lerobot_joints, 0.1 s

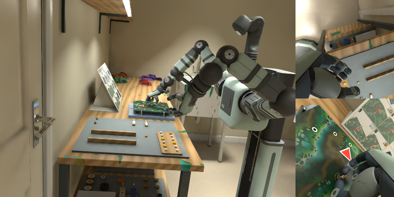R joints 156 35 -19 117 3 7 -31, 468 -409 49, 0 0 -100, 99 -17 0, 6, tips 15 25 91, 16 51 92, 6 37 53, -8 35 48. L joints 145 72 68 92 84 -38 66, 472 334 268, 56 -79 -24, 14 -19 97, 25, tips 12 -21 105, 18 -58 106, 4 -58 106, -10 -58 102. Torso joints 622. Base. Camera 622 1200 500, -8 -97 -24, -99 6 9
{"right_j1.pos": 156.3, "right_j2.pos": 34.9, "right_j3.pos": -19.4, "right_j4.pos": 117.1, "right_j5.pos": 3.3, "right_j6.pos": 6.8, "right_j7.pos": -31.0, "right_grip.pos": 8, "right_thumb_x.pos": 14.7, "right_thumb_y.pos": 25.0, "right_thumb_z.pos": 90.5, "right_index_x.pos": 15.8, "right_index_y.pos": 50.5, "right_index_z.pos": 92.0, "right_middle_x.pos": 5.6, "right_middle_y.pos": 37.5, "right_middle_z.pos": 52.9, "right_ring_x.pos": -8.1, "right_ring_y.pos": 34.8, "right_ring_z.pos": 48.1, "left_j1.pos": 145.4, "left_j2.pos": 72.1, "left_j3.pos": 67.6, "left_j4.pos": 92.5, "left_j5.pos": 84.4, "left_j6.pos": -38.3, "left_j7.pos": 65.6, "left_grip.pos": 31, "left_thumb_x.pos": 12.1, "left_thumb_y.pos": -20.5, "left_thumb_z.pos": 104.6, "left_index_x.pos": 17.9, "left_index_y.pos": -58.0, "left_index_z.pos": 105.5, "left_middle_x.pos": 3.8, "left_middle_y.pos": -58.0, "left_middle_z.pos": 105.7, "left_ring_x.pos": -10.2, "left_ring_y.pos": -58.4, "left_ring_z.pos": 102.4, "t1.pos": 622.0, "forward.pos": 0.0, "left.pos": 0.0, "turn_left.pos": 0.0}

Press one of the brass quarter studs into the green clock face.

{"right_j1.pos": 151.2, "right_j2.pos": 26.0, "right_j3.pos": -11.4, "right_j4.pos": 119.5, "right_j5.pos": 20.1, "right_j6.pos": 12.7, "right_j7.pos": 3.6, "right_grip.pos": 0, "right_thumb_x.pos": 15.6, "right_thumb_y.pos": 33.8, "right_thumb_z.pos": 86.6, "right_index_x.pos": 16.5, "right_index_y.pos": 42.6, "right_index_z.pos": 87.7, "right_middle_x.pos": 5.6, "right_middle_y.pos": 37.0, "right_middle_z.pos": 53.5, "right_ring_x.pos": -8.1, "right_ring_y.pos": 35.3, "right_ring_z.pos": 47.6, "left_j1.pos": 145.4, "left_j2.pos": 72.1, "left_j3.pos": 67.6, "left_j4.pos": 92.5, "left_j5.pos": 84.4, "left_j6.pos": -38.3, "left_j7.pos": 65.6, "left_grip.pos": 31, "left_thumb_x.pos": 12.2, "left_thumb_y.pos": -20.3, "left_thumb_z.pos": 104.6, "left_index_x.pos": 18.4, "left_index_y.pos": -57.6, "left_index_z.pos": 105.5, "left_middle_x.pos": 3.8, "left_middle_y.pos": -58.0, "left_middle_z.pos": 105.6, "left_ring_x.pos": -10.1, "left_ring_y.pos": -58.3, "left_ring_z.pos": 102.4, "t1.pos": 622.0, "forward.pos": 0.0, "left.pos": -0.1, "turn_left.pos": 0.0}
